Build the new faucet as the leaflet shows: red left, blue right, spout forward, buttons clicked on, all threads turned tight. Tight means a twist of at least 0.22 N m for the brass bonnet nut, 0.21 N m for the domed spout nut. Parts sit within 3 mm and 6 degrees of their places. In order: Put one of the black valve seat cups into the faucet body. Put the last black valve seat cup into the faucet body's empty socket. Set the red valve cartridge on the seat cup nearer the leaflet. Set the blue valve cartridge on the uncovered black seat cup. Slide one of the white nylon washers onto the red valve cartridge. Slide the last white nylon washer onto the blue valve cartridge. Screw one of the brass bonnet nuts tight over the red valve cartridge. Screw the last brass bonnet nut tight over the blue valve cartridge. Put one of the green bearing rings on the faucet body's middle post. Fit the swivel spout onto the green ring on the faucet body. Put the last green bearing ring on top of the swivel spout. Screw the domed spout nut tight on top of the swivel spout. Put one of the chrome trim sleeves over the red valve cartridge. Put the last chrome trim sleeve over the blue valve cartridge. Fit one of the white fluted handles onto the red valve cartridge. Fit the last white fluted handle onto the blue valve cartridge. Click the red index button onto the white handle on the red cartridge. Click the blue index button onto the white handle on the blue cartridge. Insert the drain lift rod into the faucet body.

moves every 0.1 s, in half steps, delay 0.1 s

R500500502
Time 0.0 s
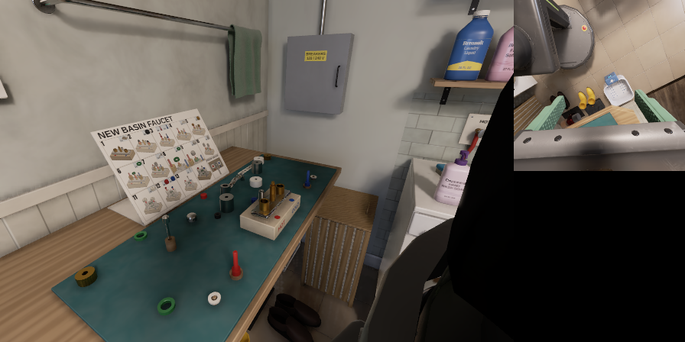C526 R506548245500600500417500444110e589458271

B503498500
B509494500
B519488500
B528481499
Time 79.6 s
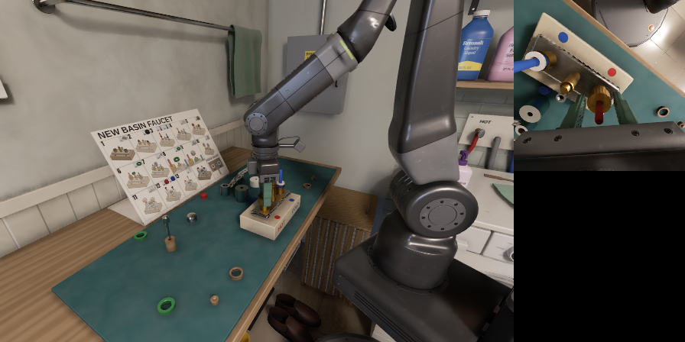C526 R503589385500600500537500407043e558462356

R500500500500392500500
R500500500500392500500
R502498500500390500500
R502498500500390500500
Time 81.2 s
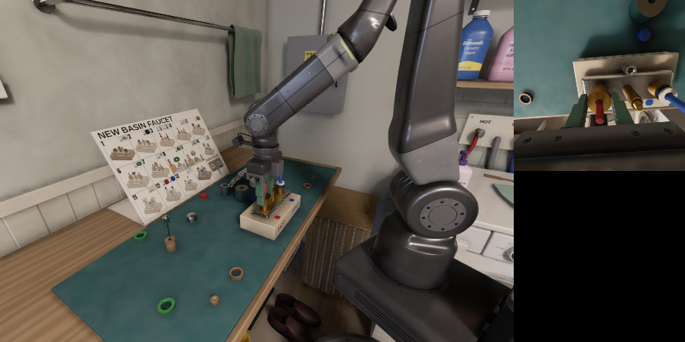C526 R503589385500600500562499579035e558462356

R502498502500608500500
R502498502500610502500
R502498502500610502500
R502498502500612500500
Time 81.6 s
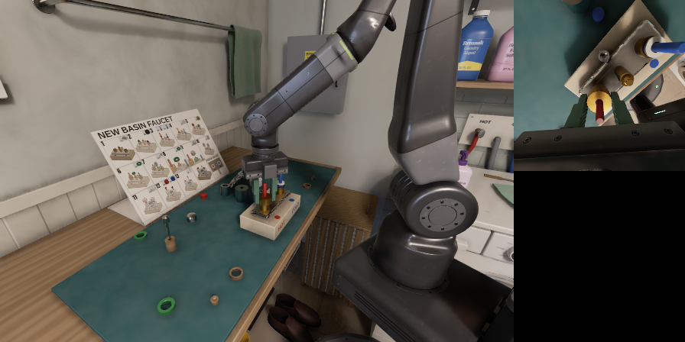C526 R503589385500600500600500510035e558462356

R504498502500612500500
R504498502500610500500
R504498502500610500500
R504498502500612500500
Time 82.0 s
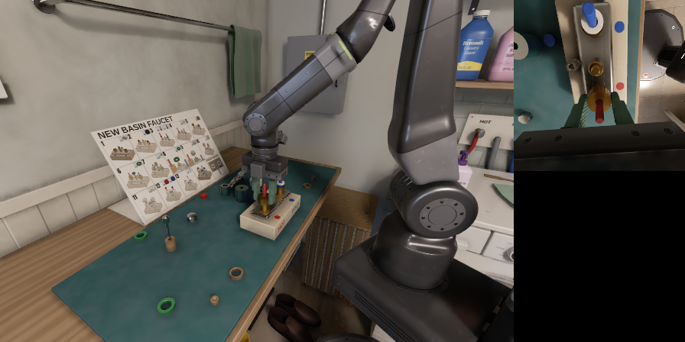C526 R502589385500600500574499433035e557462356

R506498503500612500500
R506498503500612500500
R506498501500612500500
R506498501500610500500
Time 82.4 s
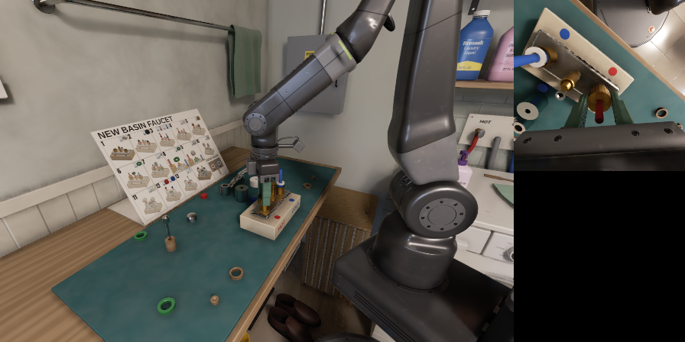C526 R502589385500600500500500400035e558462356

R506498501500610500500
R506498501500612500500
R506498501500612500500
R506498499500612500500
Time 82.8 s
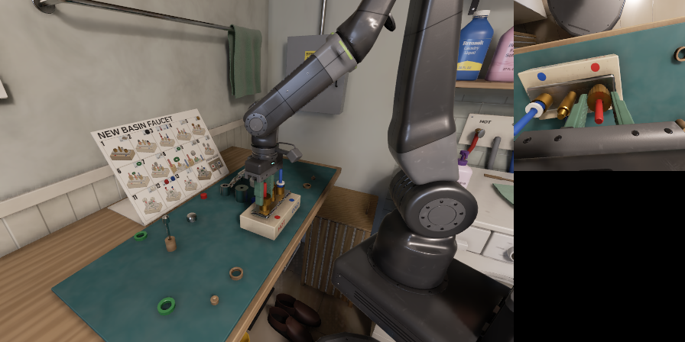C526 R502589385499600500427499432035e558462356

R504498498500612498500
R504498498500610500500
R504498498500610500500
R504498498500612500500
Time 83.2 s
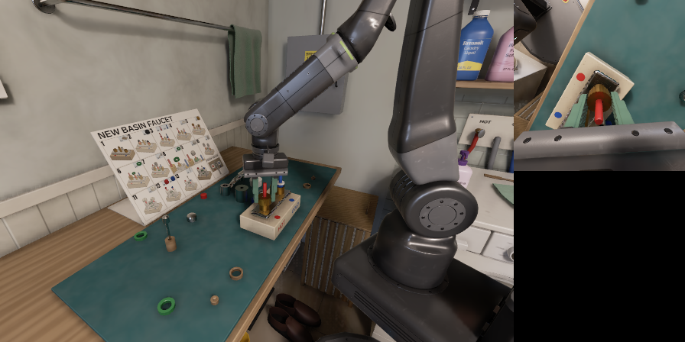C526 R502589385500600500400500508035e558462356

R504498498498612500500
R502498498498610500500
R502498498500610500500
R502498498500610500500
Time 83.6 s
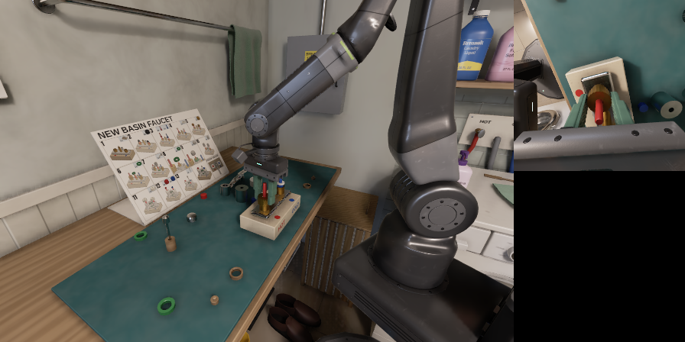C526 R503589385500600500439500579035e558462356

R502498500500610500500
R502498500500602500500
R502498500500564500500
hold
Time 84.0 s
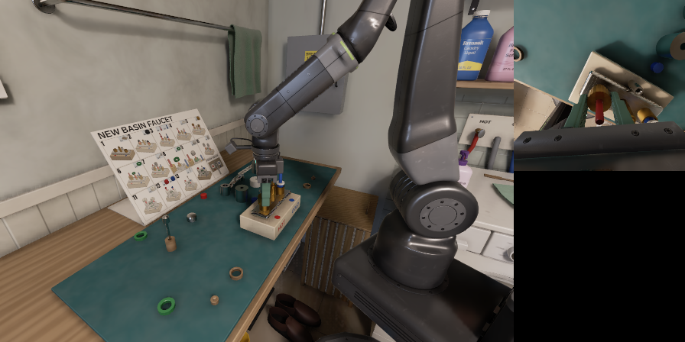C526 R503589385500600500503500600035e558462356

hold
hold
R502498500500498500510
R502498500500494500508
R502498500500486500500
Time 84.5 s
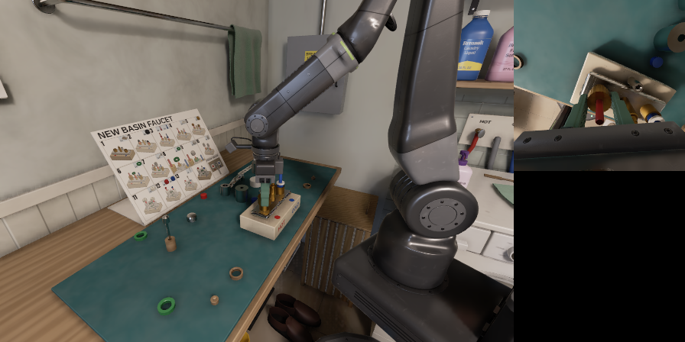C526 R503589385500600500502500600035e558462356

R502498500500472500500
R502498500500442500500
R502498500500414500500
R500500500500402500500
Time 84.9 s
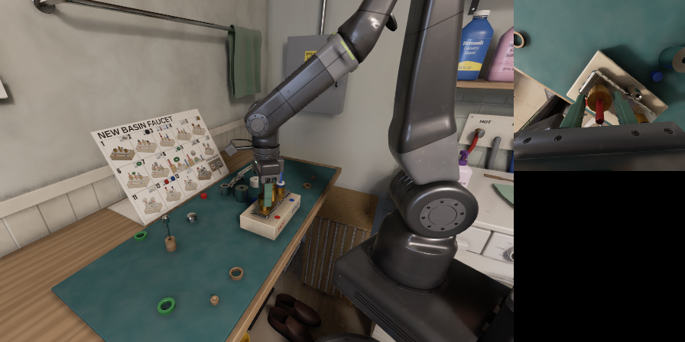C526 R503589385500600500462500592043e558462356

R500500500500398500500
R502500500500398500500
R502500500500398500500
R502500500500398500500
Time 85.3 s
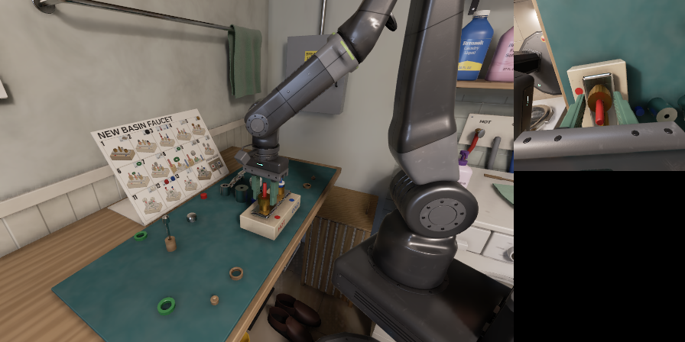C526 R503589385500600500408499540043e558462356

R502498500500398500500
R502498500500400500500
R502500500500400500500
R502500500500398500500
